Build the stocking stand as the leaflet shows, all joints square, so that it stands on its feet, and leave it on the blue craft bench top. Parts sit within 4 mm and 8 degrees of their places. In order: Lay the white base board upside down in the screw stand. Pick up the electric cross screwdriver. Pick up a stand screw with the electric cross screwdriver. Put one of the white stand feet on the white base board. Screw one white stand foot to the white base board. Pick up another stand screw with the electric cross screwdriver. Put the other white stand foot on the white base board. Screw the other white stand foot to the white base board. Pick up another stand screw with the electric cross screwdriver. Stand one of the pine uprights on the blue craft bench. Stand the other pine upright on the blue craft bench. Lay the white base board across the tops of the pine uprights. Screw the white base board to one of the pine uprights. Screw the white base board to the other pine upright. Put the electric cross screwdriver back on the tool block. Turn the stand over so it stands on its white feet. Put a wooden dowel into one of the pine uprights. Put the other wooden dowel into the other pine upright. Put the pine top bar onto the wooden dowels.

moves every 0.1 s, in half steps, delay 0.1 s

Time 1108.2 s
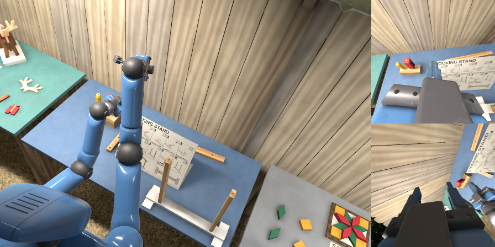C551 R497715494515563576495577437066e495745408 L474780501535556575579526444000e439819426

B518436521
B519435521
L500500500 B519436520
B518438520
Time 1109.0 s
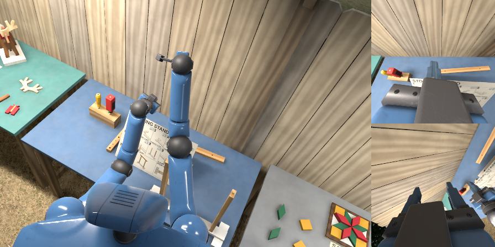C551 R533715508505563577503577436066e539745421 L509781511525557578585526454000e481819432

B510464511
B507473509
B505482506
B503490503
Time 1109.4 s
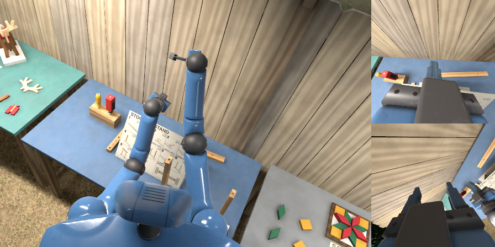C551 R542715512502563577505577437066e550745425 L518781515523557579586526457000e491819435

hold
R494498499
hold
hold
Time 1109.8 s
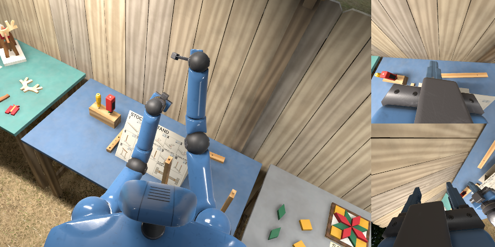C551 R542715512503563577505577437066e550745425 L518781515523556579586526457000e492819435

hold
hold
hold
hold
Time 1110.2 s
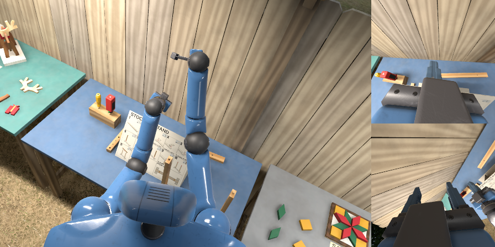C551 R543715512503563577505577437066e550745425 L518781515523556579586526457000e492819435

hold
R500514504498502498500
R505534511494506499500
R511566523486514498500
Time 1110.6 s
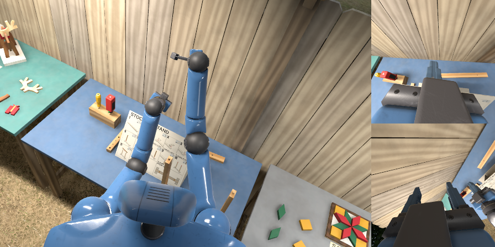C551 R543717513504564577505576436066e550747426 L518780515523556579586526457000e492819435

R519586528481520496500
R540572518488528497500
R563536501496532500500
R569478484509522505500
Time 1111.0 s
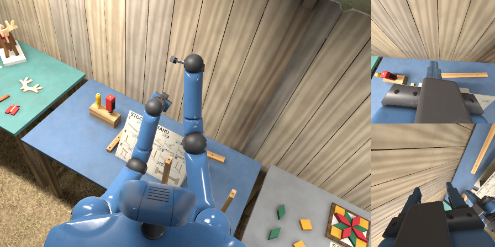C551 R549732518518571568494570428066e550754430 L518781515523557579586526457000e492819435

R568438474517508508500
R567468489515500510500
R562530515505496511500
R546580537493496511500
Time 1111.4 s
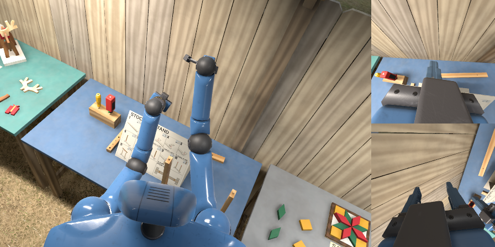C551 R564726515517566573485575436066e560759434 L518780515523556579586526457000e492819435

R531604543487496507500
R520612538485498506500
R517612528483500506500
R517612522483500506500
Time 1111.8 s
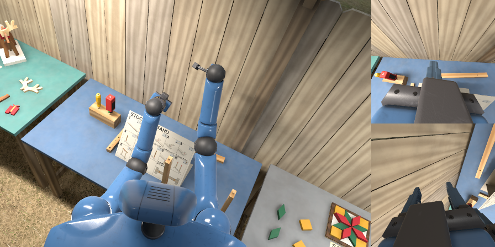C551 R571749524511574567482567428066e566773439 L518781516523557579586526457000e492819435

R516614520483500506500
R516616516483500506500
R513616513483500506500
R513616509480502504500
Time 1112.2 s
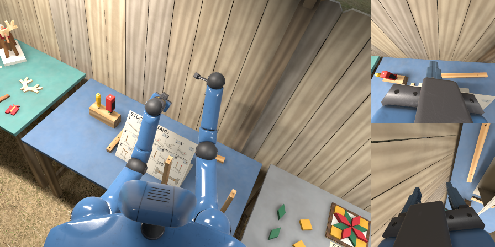C551 R574775528508582556479556420066e569787441 L518781515523556579586526457000e492819435

R513616505480502504500
R512616499481502506500
R511616495481504506500
R511618491481504506500
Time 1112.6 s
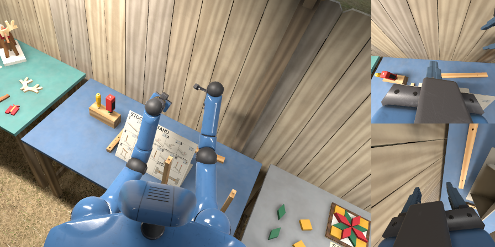C551 R577801529505590543476543413066e572799441 L518780515523556579586526457000e492819435

R511618487481502506500
R510616483481502506500
R510614477481504506500
R507614473481504506500
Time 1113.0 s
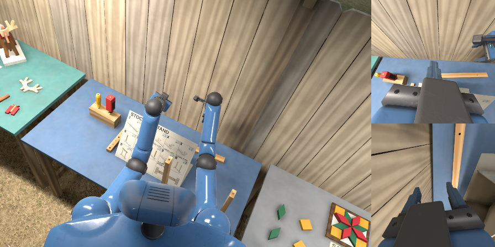C551 R580828526502596529472528408066e574812439 L518781515523556579586526457000e492819435

R507612469480504504500
R506612465480504504500
R506612461481504506500
R504604459483504506500
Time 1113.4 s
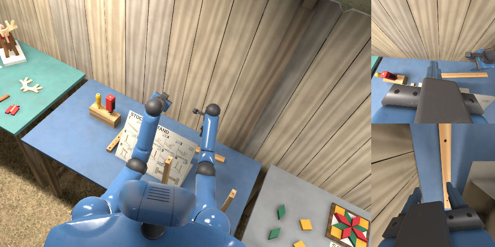C551 R581853518498599514468513406066e576825435 L518781515523556579586526457000e492819435

R502594460482504504500
R500570468486504504500
R502542478492502503500
R501518490
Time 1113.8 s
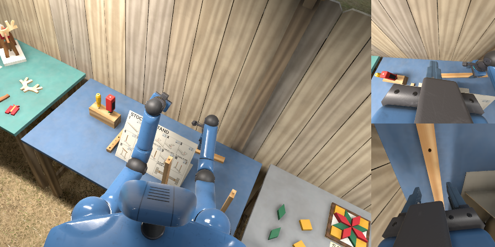C551 R582871511495600503465501406066e576832432 L518781515523556579586526457000e492819435

R500504496
hold
hold
hold
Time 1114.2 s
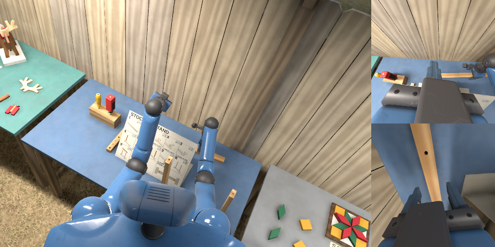C551 R582873510495600502465500406066e576833431 L518781515523556579586526457000e492819435

hold
R500510500
R500522500
R500536502498500500500
R500546502
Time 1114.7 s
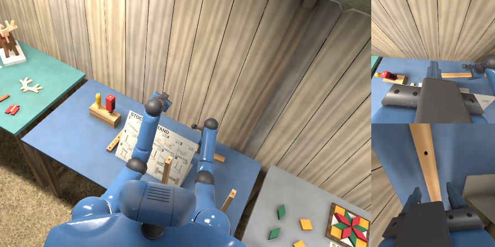C551 R582877510495600502465500406066e576834431 L518780515523556579586526457000e492819435

R500544500
R500536500
R500522500
R500514500
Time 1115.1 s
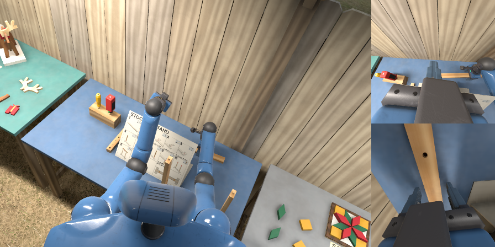C551 R582886510495600501465499406066e576835431 L518781515523556579586526457000e492819435

hold
hold
R500498500500500500460
R500498498500500500460
R500498498500500500460
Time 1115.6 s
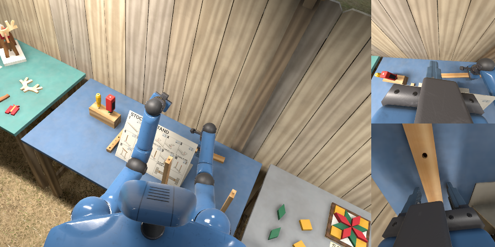C551 R582886510495600501465499406066e576835430 L518781515523556579586526457000e492819435

R500500500500500500460
R500500500500500500460
R500498500500500500490
R500498500500500500490
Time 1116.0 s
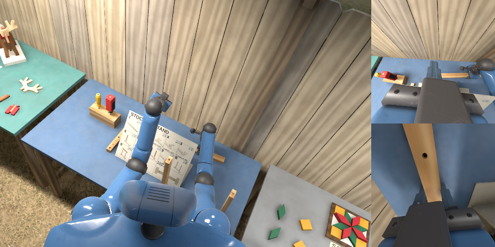C551 R582886510495600501465499406037e576835430 L518781515523556579586526457000e492819435

R500498500500500500490
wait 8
R500488498 L488506503500498500500
R500474498 L473518507500496500500
R500454500502500500500 L447534514500492500500
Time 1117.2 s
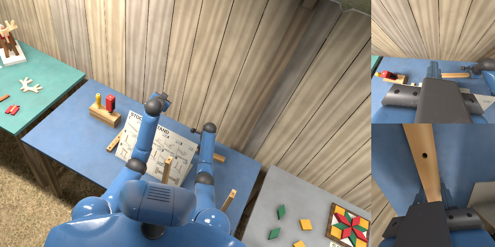C551 R582884510495600501465499406037e576835431 L516782516522557580587526458000e490820435

R500434504502500498500 L426548518500490498500
R506416515505498493500 L409558518500488498500
R511398527511496489500 L403562515500486498500
R518382534517496486500 L407560510500486500500
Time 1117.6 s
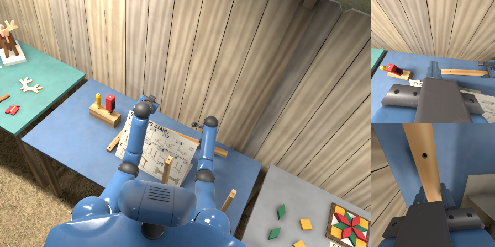C551 R583866514500600506467505406037e576829433 L497795520515556581591525466000e479831434

R522372538520496484500 L416552505500488500500
R522366536522496481500 L440536501500492500500
R520364532524496479500 L464522498500494500500
R517362526524496479500 L484510498
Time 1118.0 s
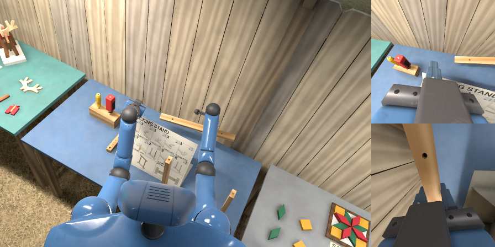C551 R588838522514597522472525407037e574817438 L483804521509556582593525472000e471839432

R517362522522498481500
R514360517522498481500
R513360511524496481500
R511358505524496481500
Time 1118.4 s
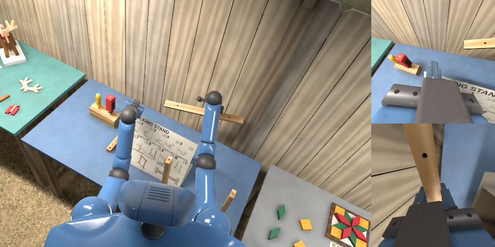C551 R591807526527588539480544413037e572805440 L483804521509556582593525473000e471839431

R510358499524498481500
R509358493524498479500
R507360489524496479500
R506358485524496479500
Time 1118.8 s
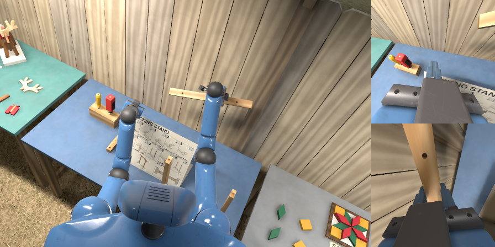C551 R593776525539575554490562422037e569793441 L483804521509557582593525473000e471839431

R506358479524496479500
R505360473524496479500
R503360470524496477500
R502362466523496475500
